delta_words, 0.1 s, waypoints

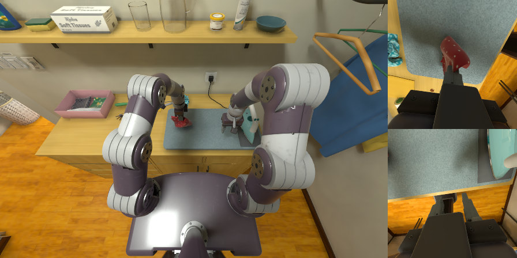R 187 604 379, 0 100 0, 100 0 3, 46. L -82 652 498, 1 100 1, 1 1 -100, 3. Base. Head 0 57. Camera 1674, 0 84 54, 100 0 0

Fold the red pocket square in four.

R right 0 tipaway 0 L left 4 up 27 tipaway 0 close 3 B500499500 E500499
